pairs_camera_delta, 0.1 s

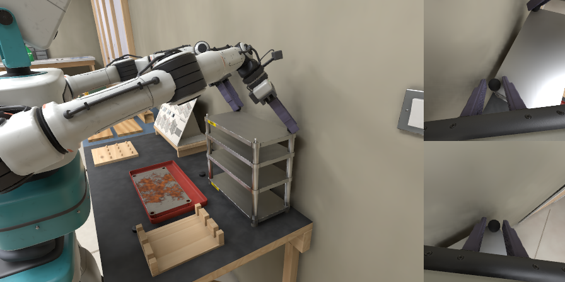R 243 -47 767, 64 74 20, -16 39 -91, 39. L 103 -139 1015, 55 83 6, -45 36 -81, 39. Base. Camera 582, -5 -92 -38

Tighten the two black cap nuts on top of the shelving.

R: position x=+1 y=+1 z=+0 rotation rx=-0.4 ry=-7.8 rz=-3.3 | L: position x=+0 y=+0 z=+0 rotation rx=-0.4 ry=-7.8 rz=-3.3 | base forward=+0 left=+0 turn_left=+0.0
